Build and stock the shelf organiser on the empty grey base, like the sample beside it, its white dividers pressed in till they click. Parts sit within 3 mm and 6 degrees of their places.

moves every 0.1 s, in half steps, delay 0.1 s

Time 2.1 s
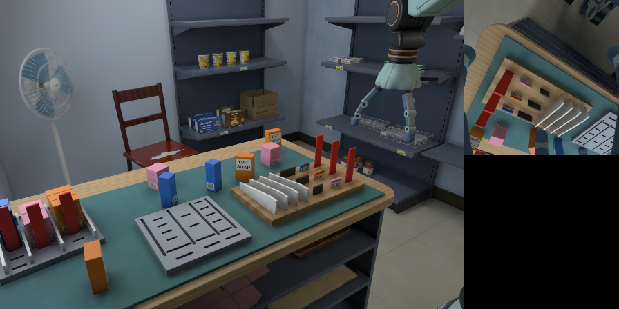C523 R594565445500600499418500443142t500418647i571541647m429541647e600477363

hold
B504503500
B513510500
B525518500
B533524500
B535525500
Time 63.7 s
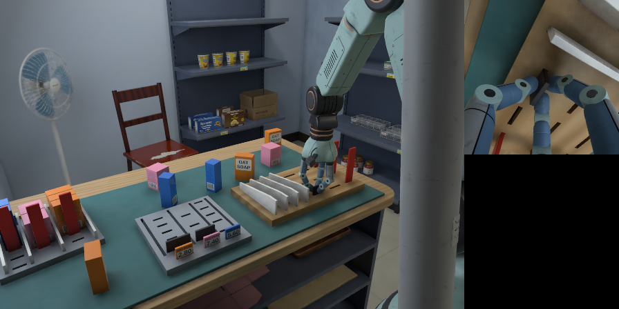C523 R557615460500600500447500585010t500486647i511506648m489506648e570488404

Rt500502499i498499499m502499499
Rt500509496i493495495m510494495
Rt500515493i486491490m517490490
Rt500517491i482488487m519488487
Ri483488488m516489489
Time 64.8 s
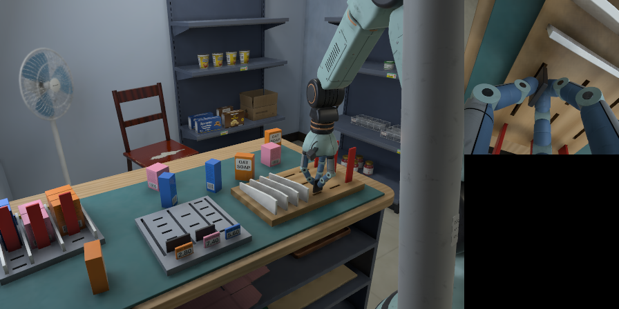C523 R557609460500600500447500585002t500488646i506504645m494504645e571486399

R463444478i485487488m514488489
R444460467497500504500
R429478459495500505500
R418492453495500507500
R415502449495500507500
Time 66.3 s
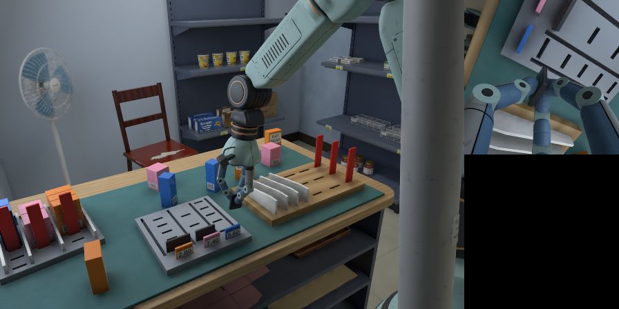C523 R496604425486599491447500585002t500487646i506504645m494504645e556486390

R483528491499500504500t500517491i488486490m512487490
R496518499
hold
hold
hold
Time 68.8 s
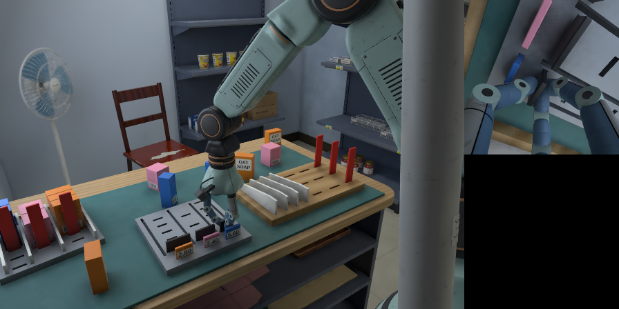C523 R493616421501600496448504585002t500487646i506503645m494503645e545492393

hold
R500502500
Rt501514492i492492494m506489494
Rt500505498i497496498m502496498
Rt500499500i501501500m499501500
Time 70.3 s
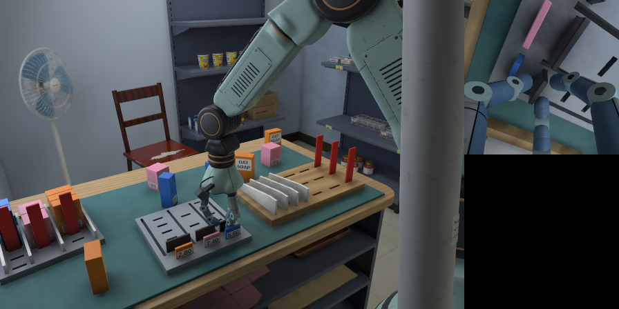C523 R493615421501600496448504585023t500480646i517510647m484509646e546491393

R510462516502476500500
R518468527502458502500
R523476536500446502500
R526484540500442500500
R526488540502440500500
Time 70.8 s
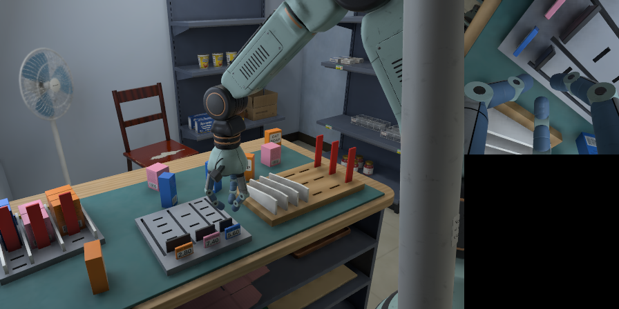C523 R496606426501600497426503567022t500481646i517510647m484509646e552488391

R526492540502438502500
R528492541502436502500
R528494541502438500500
R526494540502438500500
R526496540502438500500
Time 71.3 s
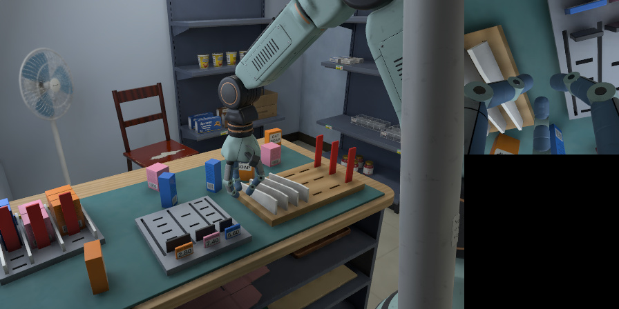C523 R504603438500600498401501515022t500481646i517510647m484509646e555487393

R528500541502438500500
R527504538502440500500
R523512536502446500500
R518518529502456500500
R511520518502472500500
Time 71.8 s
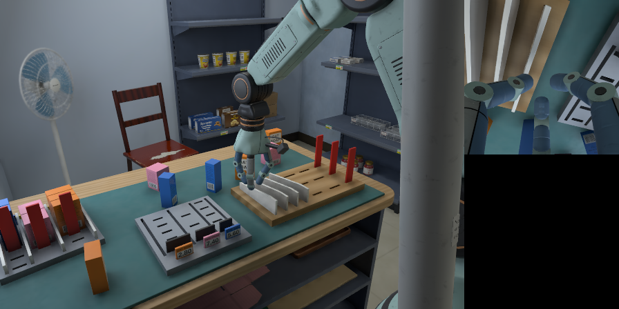C523 R511604448500600499408499460022t500481646i517510647m484509646e557488397

R505518507502486498500
R502510502
hold
hold
R502506500
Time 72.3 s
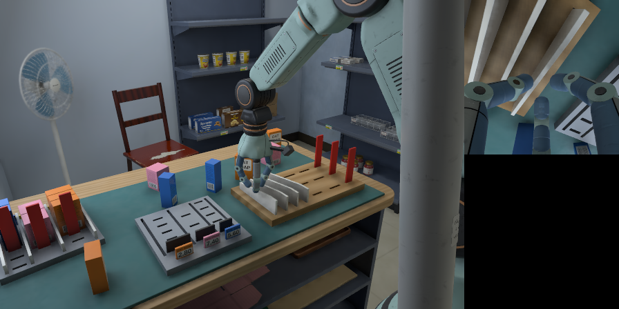C523 R513607451500600500415500448022t500481646i517510647m484509646e556490399

R502514500
R502522500
R502526500500500502500
R502524500
R500518500
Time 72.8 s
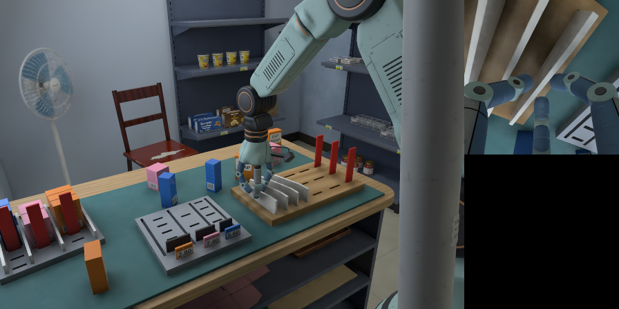C523 R513612451500600500415500448022t500481646i517510647m484509646e555491401

hold
hold
hold
Rt500505500i495497500m503498500
hold
Rt500505500i495497500m503498500
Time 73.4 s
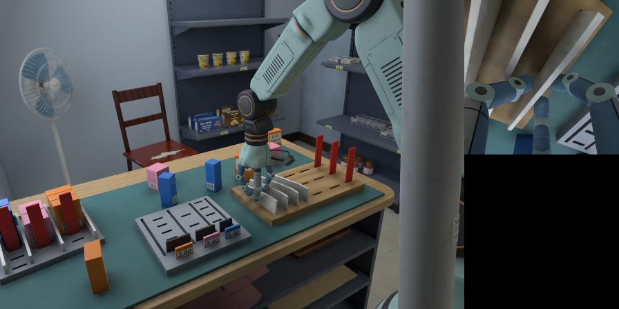C523 R513614451500600500415500448018t500483647i515508647m485509646e554492402

Rt500505500i495497499m504498500
Rt500505500i495497499
Rt500499500i499500500m504498501
Rt500499499m504497500
Rm505497499
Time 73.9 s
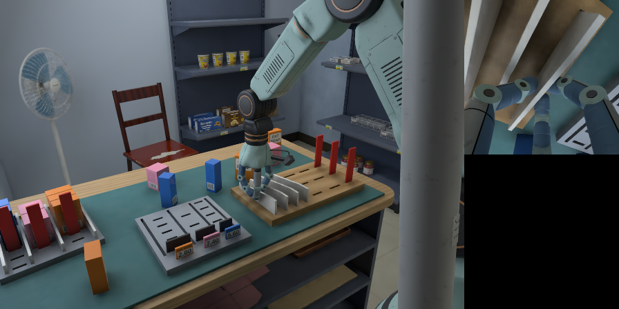C523 R513614451500600500415500448010t500486647i510507647m489507647e554492402

Rt500502499i498498499m502499499
Rt500513494i485491491m513492491
Rt500523487i474484480m525485480
Rt500529481i469481471m531480471
R500496500i472482473m529481472
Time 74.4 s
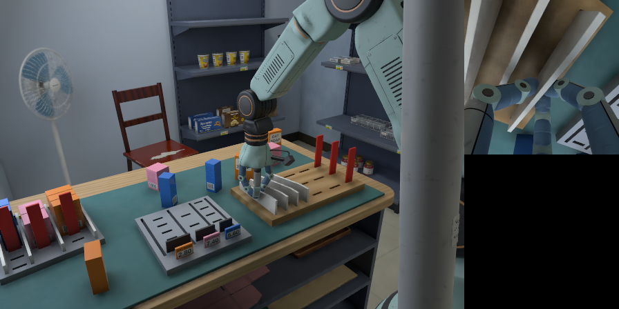C523 R513614451500600500415500448001t500488646i505505645m495505645e554492402

R500486500m528481473
R500472500i471482472
R500460498
R489454492m529481472
R474458484t500526482
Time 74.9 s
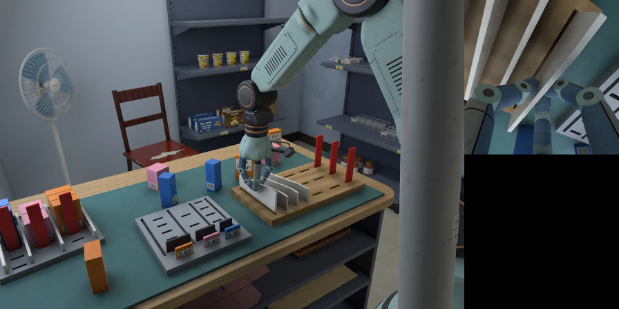C523 R513607450500600500415500448001t500489646i505505645m495505645e556490399

R453466475
R435476464498500498500
R424484456
R418490453498500500500
R414492451
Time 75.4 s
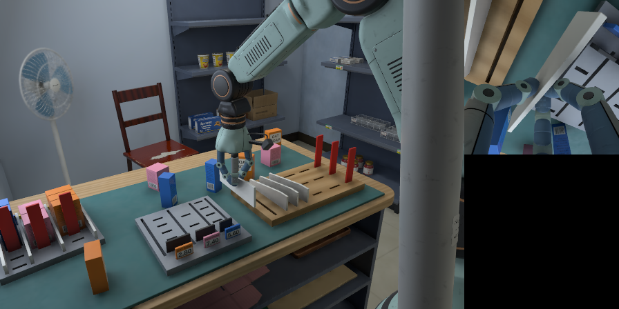C523 R497600442501600500415501448001t500489645i505505645m495505645e553489395

R410494450498500502500
R409494448
R411494448498500500500
R413494449498500500500
R412496450
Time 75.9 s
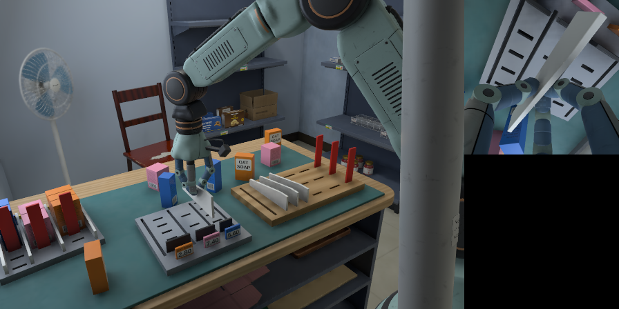C523 R473598428502600499415501448001t500489645i505505645m495505645e541494393

R414500451498500502500
R420504454
R431512461498500500500
R444522469
R464526481
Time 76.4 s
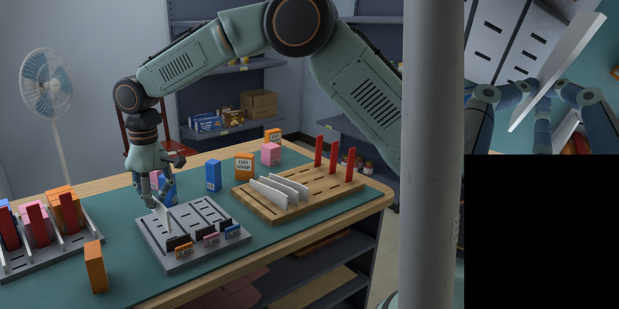C523 R451599416502600497415501448001t500489645i505505645m495505645e527504391

R485524492
R498516500
hold
hold
R500500500
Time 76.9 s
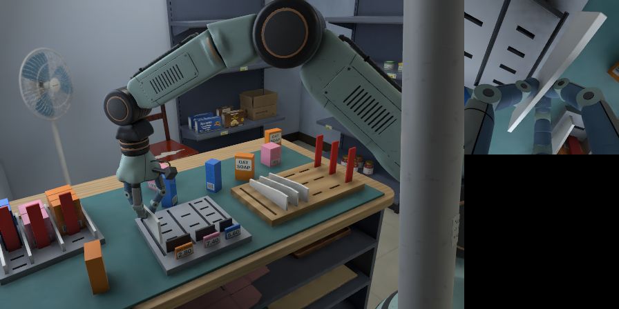C523 R448604414502600497415500448001t500489645i505505645m495505645e523508391

hold
R502502500498500500500
R506504503496498497500
R507512505
R504524503
R500528500
R500522500
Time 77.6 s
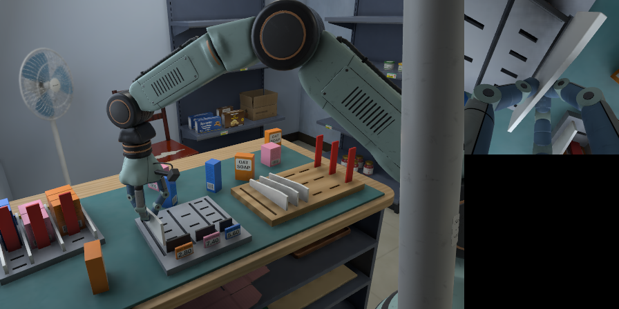C523 R449607415503600495415500447001t500489645i505505645m495505645e522509392

R500516500
R500514500
R500512500
R500506502
R497502504
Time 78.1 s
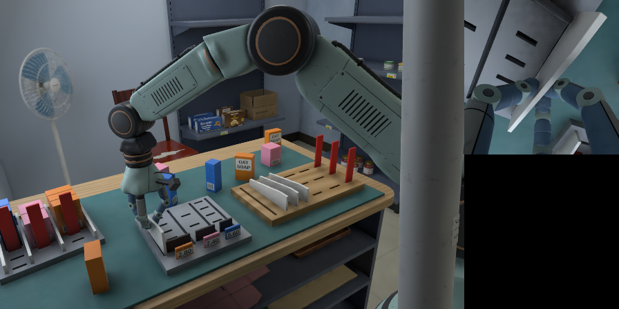C523 R449612415503600495415500447001t500489645i505505645m495505645e521511392

R495500505
R497502506
R500502502504500503500
R500504500506500503500
R500504498506500503500
